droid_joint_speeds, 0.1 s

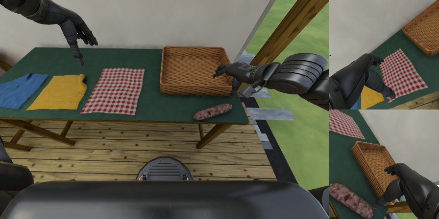R joints 79 78 -69 135 60 -59 35, 432 -253 986, 24 -5 -97, 88 44 20, 96, tips 15 -12 123, 21 106 124, 4 106 125, -13 107 122, -28 104 102. L joints 88 53 -44 115 71 -107 49, 455 256 1123, -1 0 -100, -100 0 1, 96, tips 15 12 123, 21 -106 124, 4 -106 125, -13 -107 122, -28 -104 102. Torso joints 257. Base. Head 0 54. Camera 98 0 1331, 52 0 -85, 0 -100 0

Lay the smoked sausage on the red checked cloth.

[-0.04, 0.05, 0.01, 0.13, 0.28, -0.32, 0.37, 0.00, 0.000, 0.000, 0.000, 0.000, 0.000, 0.000, 0.000, 0.000, 0.000, 0.000, 0.000, 0.000, 0.000, 0.000, 0.000, 0.00, 0.00, 0.00, 0.00, 0.00, 0.00, 0.00, 0.00, 0.000, 0.000, 0.000, 0.000, 0.000, 0.000, 0.000, 0.000, 0.000, 0.000, 0.000, 0.000, 0.000, 0.000, 0.000, 0.000, 0.000, 0.000, 0.00, 0.00, 0.00]
